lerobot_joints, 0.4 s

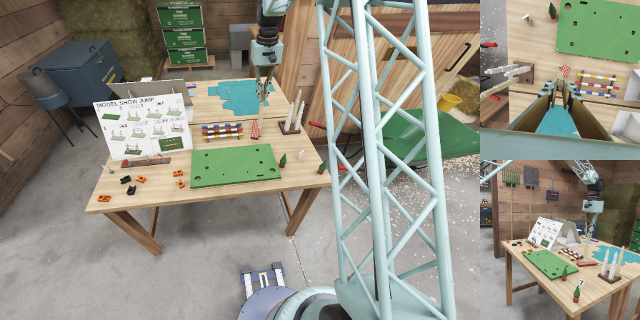R joints -9 43 76 -1 60 -1, 933 132 265, 1 -1 -100, -17 98 -1, 13. Torso joints 146. Base. Camera 59 213 754, 66 2 -75, 4 -100 0
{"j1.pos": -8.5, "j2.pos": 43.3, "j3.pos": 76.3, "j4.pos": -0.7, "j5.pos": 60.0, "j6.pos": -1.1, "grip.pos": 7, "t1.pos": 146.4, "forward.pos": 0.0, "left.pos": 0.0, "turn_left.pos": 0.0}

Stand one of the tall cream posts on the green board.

{"j1.pos": -15.2, "j2.pos": 39.8, "j3.pos": 83.2, "j4.pos": 0.0, "j5.pos": 57.3, "j6.pos": 5.0, "grip.pos": 4, "t1.pos": 146.4, "forward.pos": 0.0, "left.pos": 0.0, "turn_left.pos": 0.0}
